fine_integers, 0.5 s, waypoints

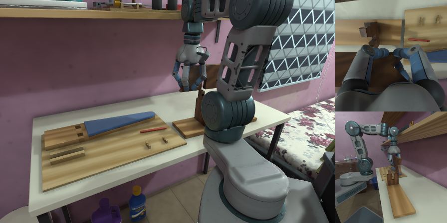R 301 -337 186, 0 0 -100, 100 -6 0, 23, tips 0 -20 157, 21 0 156, 0 21 157, -21 0 158. Base. Camera 173 399 447, 24 -86 -45, -96 -29 3
30065,-33731,18644,22885,21501,5,2254,0,-2044,15673,2084,0,15622,0,2109,15682,-2147,0,15755,0,0,0

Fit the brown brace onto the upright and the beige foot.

28246,-31392,9717,22938,21361,-553,796,-100,756,13887,-1714,-100,12819,-300,-1991,12484,2253,-100,12358,2,0,-2
